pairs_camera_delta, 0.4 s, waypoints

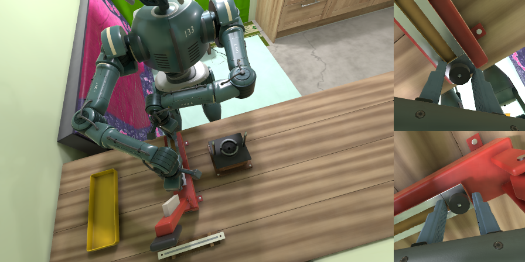R -65 189 724, 13 51 85, -1 86 -52, 36. L -115 15 837, 14 50 85, -82 -43 38, 36. Base. Camera 803, -13 -51 -85

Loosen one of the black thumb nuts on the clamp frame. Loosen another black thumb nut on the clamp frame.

R: position x=+0 y=+0 z=+0 rotation rx=-1.6 ry=-6.4 rz=-10.3 grip=-14 | L: position x=+0 y=+0 z=+0 rotation rx=-1.6 ry=-6.2 rz=-10.4 grip=-15 | base forward=+0 left=+0 turn_left=+0.0
